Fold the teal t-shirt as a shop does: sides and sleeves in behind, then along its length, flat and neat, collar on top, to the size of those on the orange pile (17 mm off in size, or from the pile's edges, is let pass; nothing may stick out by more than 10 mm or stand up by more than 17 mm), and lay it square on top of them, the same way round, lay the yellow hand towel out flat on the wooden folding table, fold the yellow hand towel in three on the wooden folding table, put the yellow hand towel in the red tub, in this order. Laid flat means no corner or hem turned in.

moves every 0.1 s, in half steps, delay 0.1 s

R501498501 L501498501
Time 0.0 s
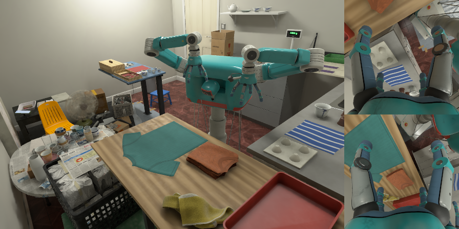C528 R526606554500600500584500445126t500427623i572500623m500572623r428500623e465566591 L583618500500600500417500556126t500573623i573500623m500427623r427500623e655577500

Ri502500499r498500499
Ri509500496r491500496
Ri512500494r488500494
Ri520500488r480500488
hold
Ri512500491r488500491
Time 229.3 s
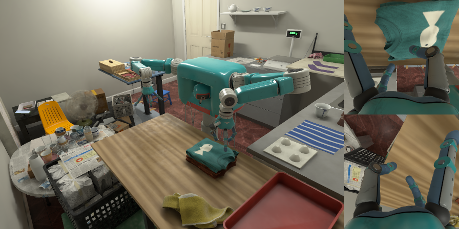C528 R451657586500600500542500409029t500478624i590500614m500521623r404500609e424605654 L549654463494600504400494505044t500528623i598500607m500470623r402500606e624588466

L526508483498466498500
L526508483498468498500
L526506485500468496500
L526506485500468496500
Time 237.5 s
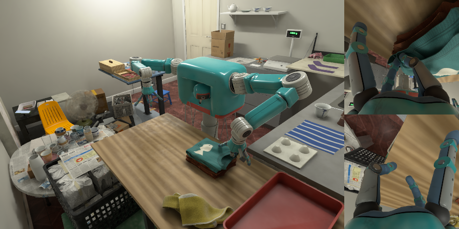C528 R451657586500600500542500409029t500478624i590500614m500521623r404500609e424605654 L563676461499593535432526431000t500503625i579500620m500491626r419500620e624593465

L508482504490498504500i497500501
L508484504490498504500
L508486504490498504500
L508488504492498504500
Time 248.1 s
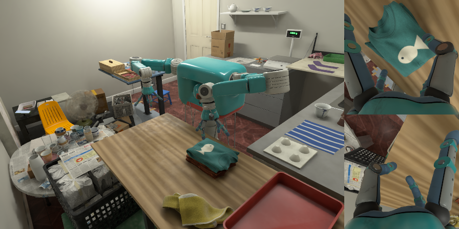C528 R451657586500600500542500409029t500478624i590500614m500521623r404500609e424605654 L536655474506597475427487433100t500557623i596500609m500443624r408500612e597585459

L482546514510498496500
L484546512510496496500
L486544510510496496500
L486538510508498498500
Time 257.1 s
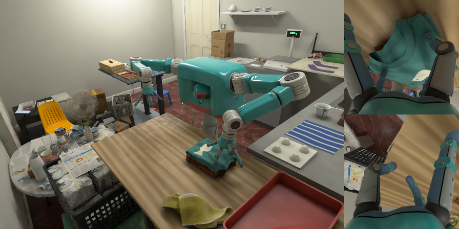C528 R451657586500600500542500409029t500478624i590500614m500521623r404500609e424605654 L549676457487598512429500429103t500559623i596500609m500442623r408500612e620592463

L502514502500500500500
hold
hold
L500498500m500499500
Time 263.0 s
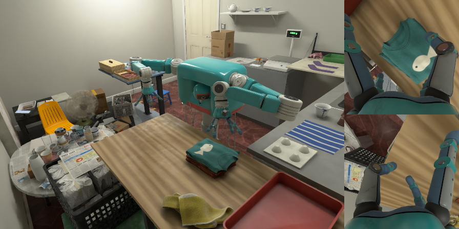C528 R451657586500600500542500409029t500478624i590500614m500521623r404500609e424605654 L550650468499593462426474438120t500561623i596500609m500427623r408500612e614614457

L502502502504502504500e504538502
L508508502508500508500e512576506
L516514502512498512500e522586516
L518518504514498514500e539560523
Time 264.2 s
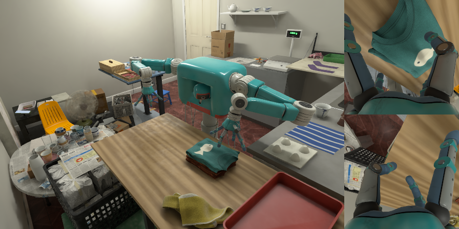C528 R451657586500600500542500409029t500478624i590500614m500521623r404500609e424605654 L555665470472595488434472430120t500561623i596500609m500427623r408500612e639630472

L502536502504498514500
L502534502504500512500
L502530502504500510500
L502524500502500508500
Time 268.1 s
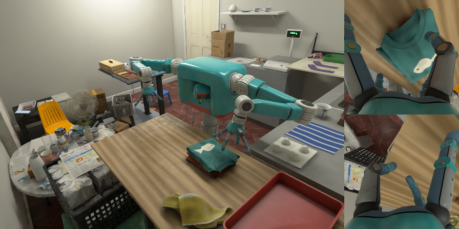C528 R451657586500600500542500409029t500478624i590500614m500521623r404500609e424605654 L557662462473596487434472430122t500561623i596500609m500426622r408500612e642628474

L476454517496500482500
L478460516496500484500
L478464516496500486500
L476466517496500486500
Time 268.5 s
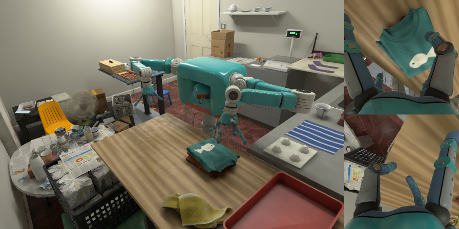C528 R451657587500600500542500409029t500478624i590500614m500521623r404500609e424605654 L552652466489598483430480431122t500561623i596500609m500426622r408500612e628610464

Re500500502 L474468519496500486500e425512464
L474472517496500488500e435502471
L480478512496500490500e450492481
L490488508
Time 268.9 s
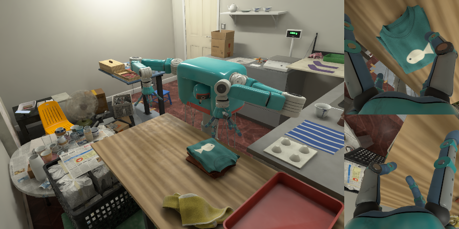C528 R451657586500600500542500409029t500478624i590500614m500521623r404500609e424605654 L547647469497598481428485432122t500561623i596500609m500426622r408500612e616611458

hold
hold
hold
L492502486508500500500e502492502
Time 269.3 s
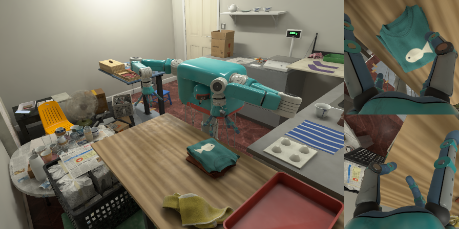C528 R451657586500600500542500409029t500478624i590500614m500521623r404500609e424606654 L546646470500598480428486432122t500561623i596500609m500426622r408500612e613610457

L483506472514500498500e498490500
L477510460518500498500e490494498
L473518457522500498500e486500496
L471524455524500497500
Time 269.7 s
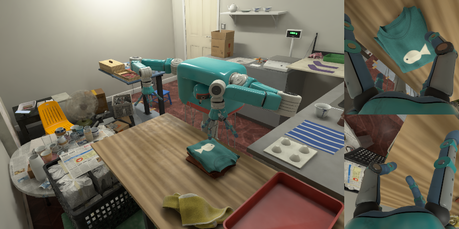C528 R451657586500600500542500409029t500478624i590500614m500521623r404500609e424606654 L542648464502600491428495431122t500561623i596500609m500426622r408500612e611609457

L471528455526500497500
L475536459528500495500
L479542462528500495500
L483544470528500495500
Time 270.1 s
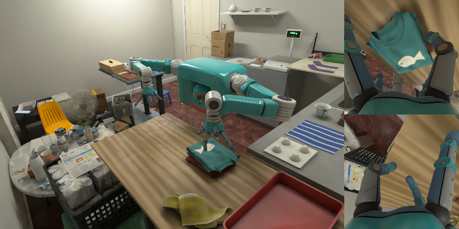C528 R451657586500600500542500409029t500478624i590500614m500521623r404500609e424606654 L536656455505599511428511432122t500561623i596500609m500426622r408500612e604616455

L488546480528500495500e474522497
L494550486524500497500e482516498
L498552492520500500500e488522500
L504556494516502500500e494530502
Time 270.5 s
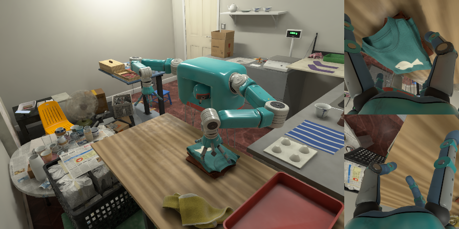C528 R451657586500600500542500409029t500478624i590500614m500521623r404500609e424605654 L534666451507595530428526435122t500561623i596500609m500426622r408500612e600621454

L504554494512502502500e494528502
L504548496510502500500
L502540498510500500500
L502522500
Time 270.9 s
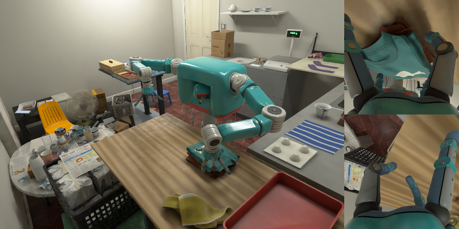C528 R451657586500600500542500409029t500478624i590500614m500521623r404500609e424605654 L534678450508592539427533439122t500561623i596500609m500426622r408500612e598627455

hold
hold
hold
hold
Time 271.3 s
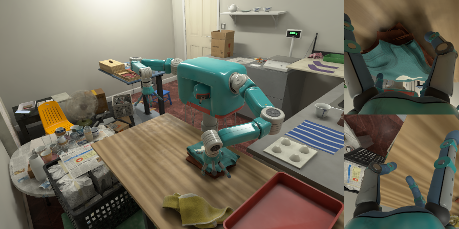C528 R451657586500600500542500409029t500478624i590500614m500521623r404500609e424605654 L535680450508591541428533440122t500561623i596500609m500426622r408500612e598627455

hold
L502496502
L504496502
L506496504
L506498504500502500500
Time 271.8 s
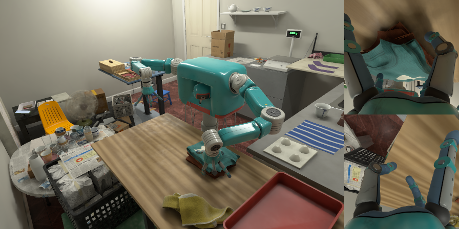C528 R451657586500600500542500409029t500478624i590500614m500521623r404500609e424605654 L535680450508591541428533439122t500561623i596500609m500426622r408500612e599627455

L508498504
L508498504
L508496504498500500500
L510496502
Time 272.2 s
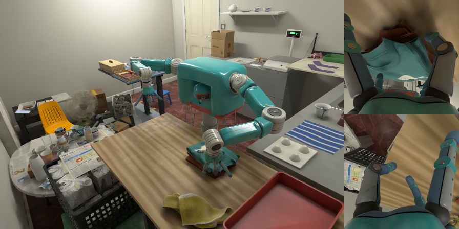C528 R451657586500600500542500409029t500478624i590500614m500521623r404500609e424605654 L536680451508591541427533440122t500561623i596500609m500426622r408500612e600627455

L510498502
L508498502
L508498500
L508496500
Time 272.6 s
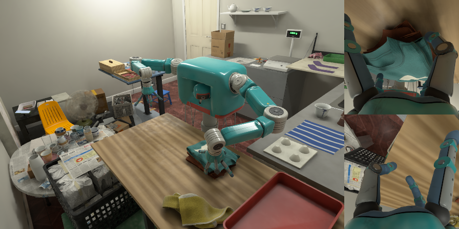C528 R451657586500600500542500409029t500478624i590500614m500521623r404500609e424605654 L538680451508591540427533440122t500561623i596500609m500426622r408500612e602626455

L508496500
L508498500t500498499
Lt500499500
hold
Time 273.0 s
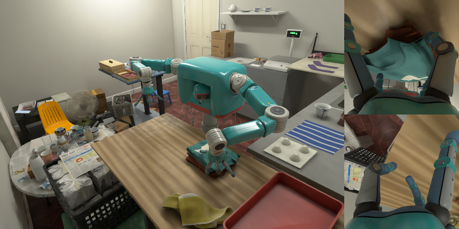C528 R451657586500600500542500409029t500478624i590500614m500521623r404500609e424605654 L539680451508591540427533440121t500561623i596500609m500426622r408500612e603626455

hold
Lt500501500
L504496500
L506496500
L508498500
L508498500
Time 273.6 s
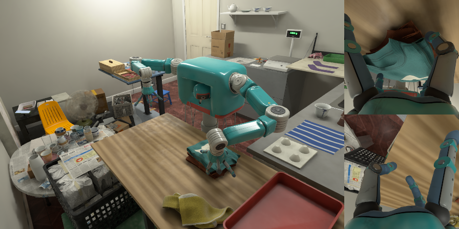C528 R451657586500600500542500409029t500478624i590500614m500521623r404500609e424605654 L540680451508591540427533440122t500562623i596500609m500426622r408500612e604625456

L508498500t500499500
L508498502t500497500
L508498502502498500500t500496500
L510496500t500494499
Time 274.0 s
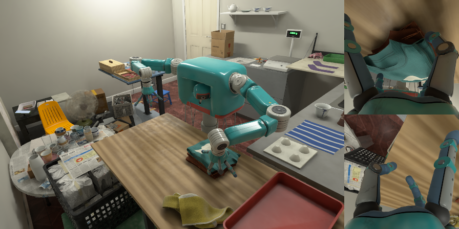C528 R451657586500600500542500409029t500478624i590500614m500521623r404500609e424605654 L542680451508591540427533440121t500561623i596500609m500426622r407500612e605625456

L510496500500500500500t500494499
L508496502t500498500
L506498502t500503501
L506498500t500506501
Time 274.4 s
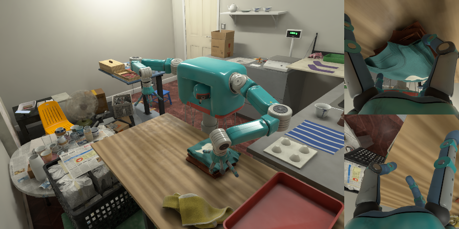C528 R451657586500600500542500409029t500478624i590500614m500521623r404500609e424605654 L543680451508591540428533440118t500557622i596500609m500426622r407500612e606624456

L506498500t500507501
hold
L502498502t500501500
Lt500498500
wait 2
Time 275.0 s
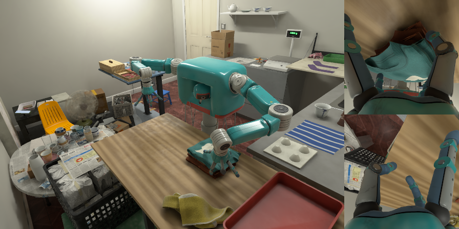C528 R451657586500600500542500409029t500478624i590500614m500521623r404500609e424605654 L544680451508591540428533440122t500561623i596500609m500426622r407500612e607624456

L498496498
L496494496
L494494496
L494494498
L496494500
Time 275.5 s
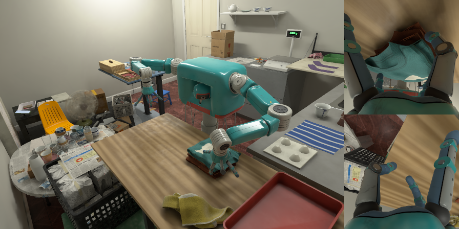C528 R451657586500600500542500409029t500478624i590500614m500521623r404500609e424605654 L543679450508591540428533440122t500561623i596500609m500426622r407500612e606624456

hold
hold
hold
R502494500 L500494500
R502482500e500498498 L500482500e498484500
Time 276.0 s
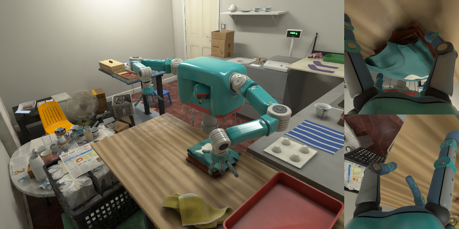C528 R451657586500600500542500409029t500478624i590500614m500521623r404500609e424605654 L542679450508591540428533440122t500561623i596500609m500426622r407500611e605624456

R500466502e498490498 L502464500e498466500
R500452502e500476498 L502450500e500454500
R502446502e500472496 L502446502e500456500
R502450500e500472498 L502450502e500458500
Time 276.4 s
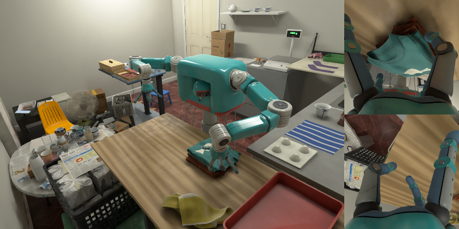C528 R451651586500600500542500409029t500478624i590500614m500521623r404500609e424602654 L542672450508591540428533440122t500561623i596500609m500426622r407500611e605618456

R502458500e500472498 L502458502e498460500
R502458502e500470498 L502458502e498460500
R502456502e500468498 L500456500e498458500
R502458502e500470498 L502458500e498460500
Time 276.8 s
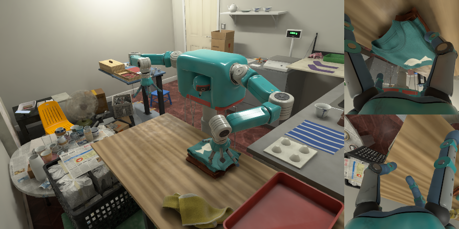C528 R451641586500600500542500409029t500478624i590500614m500521623r404500609e424596654 L542663450508591540428533440122t500561623i596500609m500426622r407500611e605609456

R500468500e500476498 L502468502e498464500
R500484500e500490498 Le498478500
Re500502500 L500496500
hold
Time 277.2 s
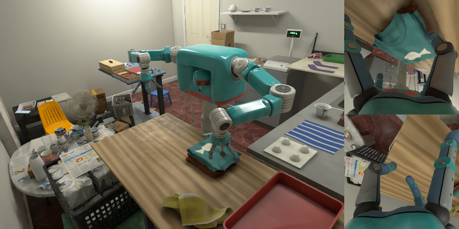C528 R451635586500600500542500409029t500478624i590500614m500521623r404500609e424591653 L542656450508591540428533440122t500561623i596500609m500426622r407500611e605601456

hold
hold
L500498512496500500500
L496502522492500502500
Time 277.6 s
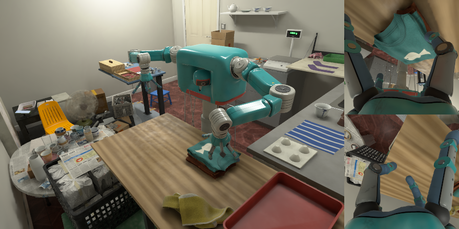C528 R451635586500600500542500409029t500478624i590500614m500521623r404500609e424592653 L542657449508591540428533440122t500561623i596500609m500426622r406500611e605602456

L495506530488498502500
L493508534488498504500
L493508538486500506500
L495510540486500506500
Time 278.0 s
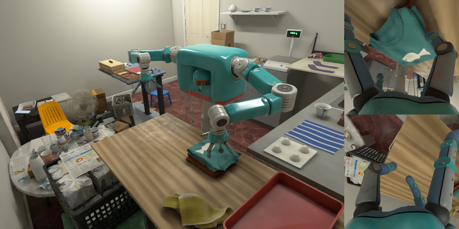C528 R451635586500600500542500409029t500478624i590500614m500521623r404500609e424591653 L541658455506594534428527437122t500561623i596500609m500426622r406500611e608601456

L495512544484498506500
L495514548484498506500
L497516548482498504500
L499518548482498504500
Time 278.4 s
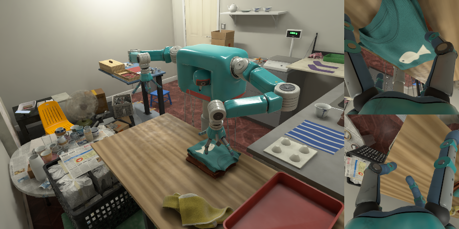C528 R451635586500600500542500409029t500478624i590500614m500521623r404500609e424591653 L539662465501598521427515433122t500561623i596500609m500426622r406500611e611601457

L503518550482500506500
L505518552482500510500
L507518554482500510500
L509518556482500510500
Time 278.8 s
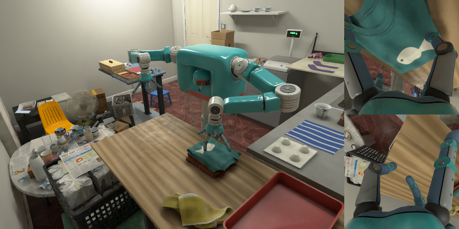C528 R451635586500600500542500409029t500478624i590500614m500521623r404500609e424591653 L539666476495600507427501432122t500561623i596500609m500426622r406500611e613603458

L509520550482500508500
L507522540484500508500
L505524528482500510500
L504524518480502512500
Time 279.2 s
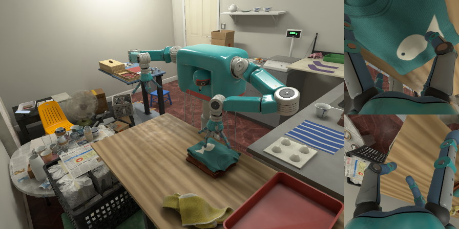C528 R451635586500600500542500409029t500478624i590500614m500521623r404500609e424591653 L541671485488599494428487432122t500561623i596500609m500426622r406500611e613609459

L502522512478502512500
L502522508480500510500
L500522506482500510500
L500518504484500508500
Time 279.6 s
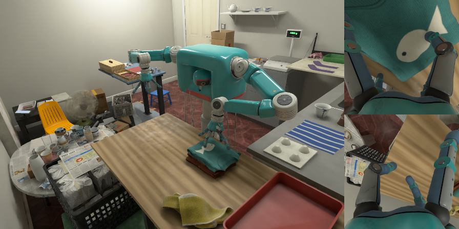C528 R451635586500600500542500409029t500478624i590500614m500521623r404500609e424591653 L541677487480596479429472436122t500561623i596500609m500426622r406500611e613616461

hold
L502500500
L500498500
hold
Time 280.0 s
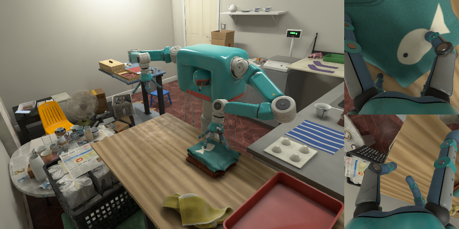C528 R451635586500600500542500409029t500478624i590500614m500521623r404500609e424591653 L541679487478594474430466437122t500561623i596500609m500426622r406500611e614618462

hold
L500498500
L498498498
L498498496500500502500
L496498494
L496498494
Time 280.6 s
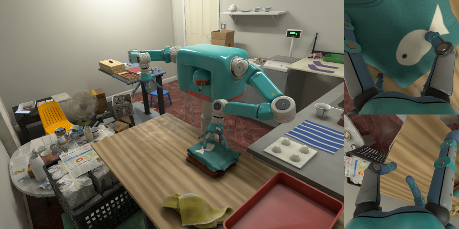C528 R451635586500600500542500409029t500478624i590500614m500521623r404500609e424591653 L540679487477594474430466437122t500561623i596500609m500426622r406500611e613618462

L494498496
L492498496
L492498496
L494498496
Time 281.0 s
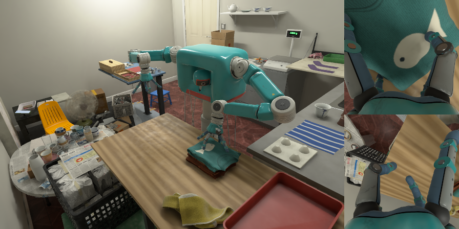C528 R451635586500600500542500409029t500478624i590500614m500521623r404500609e424591653 L538679485477594474430466437122t500561623i596500609m500426622r406500611e612618462

L492498496
L492498498m500502501
L492498498m500503502
L492498500m500505503
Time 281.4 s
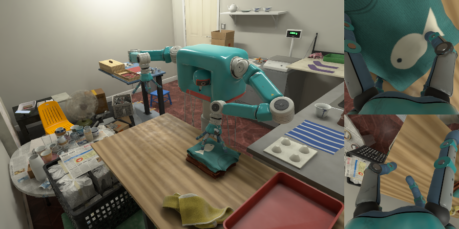C528 R451635586500600500542500409029t500478624i590500614m500521623r404500609e424591653 L537679485477594475430466437123t500561623i596500609m500425622r406500611e611619462

L492498500m500506503
L494498500m500506502
L496498500m500502500
L498498500m500497498
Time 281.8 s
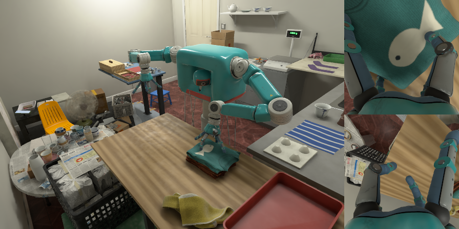C528 R451635586500600500542500409029t500478624i590500614m500521623r404500609e424591653 L535679484477594475430466437119t500561623i596500609m500429624r406500611e610620461

Lm500494496
Lm500495497
Lm500498499
L502496502m500500501
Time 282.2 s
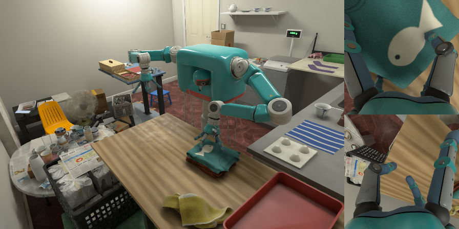C528 R451635586500600500542500409029t500478624i590500614m500521623r404500609e424591653 L535679484477594474430466437122t500561623i596500609m500425621r406500611e609620461

L510494506
L520492510
L524488503502500502500
L524486493504500502500m500501500
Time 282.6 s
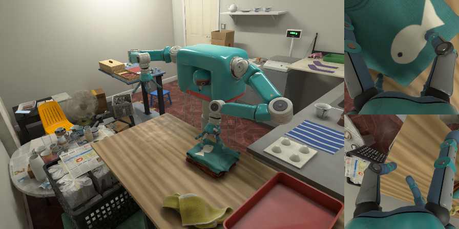C528 R451635586500600500542500409029t500478624i590500614m500521623r404500609e424591653 L537678486477594475430466437122t500561623i596500609m500425622r406500611e612618462

L526484485506498502500
L530480481506498504500
L536480479508498504500
L536482477508498504500
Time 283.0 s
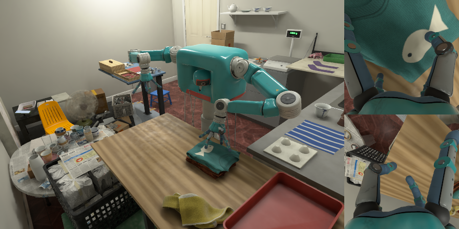C528 R451635586500600500542500409029t500478624i590500614m500521623r404500609e424591653 L542676483475594478431467435121t500561623i596500609m500426623r406500611e619611462

L537486475508498504500
L537490475506496506500
L535494473504496506500
L533498471500498506500
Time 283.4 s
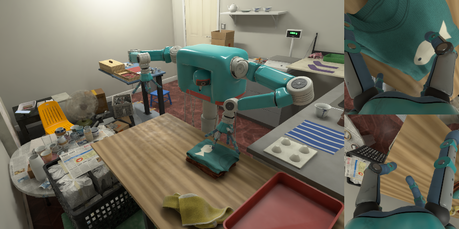C528 R451635586500600500542500409029t500478624i590500614m500521623r404500609e424591653 L551673477472594483434468432121t500561623i596500609m500426622r406500611e631593465

L531498469500498508500
L529498471500496508500
L525500473500496506500
L523500473500498506500
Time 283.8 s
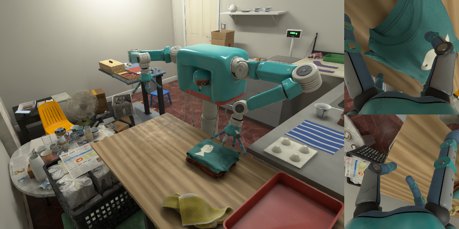C528 R451635586500600500542500409029t500478624i590500614m500521623r404500609e424591653 L557673471468593482437465431121t500561623i596500609m500426622r406500611e634584468

L520500478500498504500
L516500482500498504500
L510500490
hold
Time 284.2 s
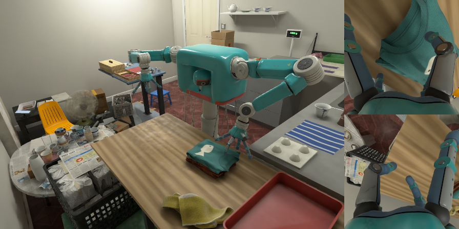C528 R451635586500600500542500409029t500478624i590500614m500521623r404500609e424591653 L561673465465592482440463430121t500561623i596500609m500426622r406500611e636578470

hold
L502496496
L502496492
L502496488
